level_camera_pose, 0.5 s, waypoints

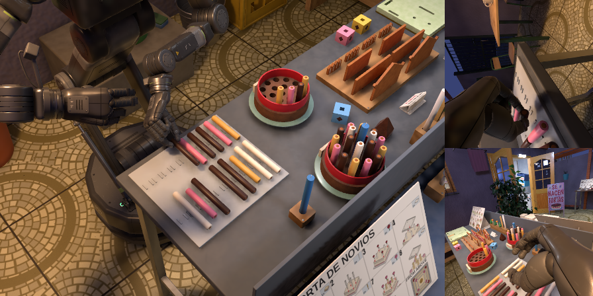R -216 775 748, 47 61 64, 88 -28 -37, 24, tips 15 27 124, 23 66 126, 7 66 125, -10 40 66, -21 39 60. L -143 1086 872, 58 64 -50, 67 -2 74, 4, tips 15 -31 124, 16 -56 125, 6 -44 70, -10 -41 61, -21 -39 55. Base. Camera 1932, 0 79 62, 100 0 0
R446694437547561564588472463024t500500500i500500500m500500500r500500500l500500500 L464772468558564450567498574004t500500500i500500500m500500500r500500500l500500500 B500500500

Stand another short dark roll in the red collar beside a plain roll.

Rm500499500 L477758474552574457537525589000t501490497i502509497m500500495r500499496l500500497
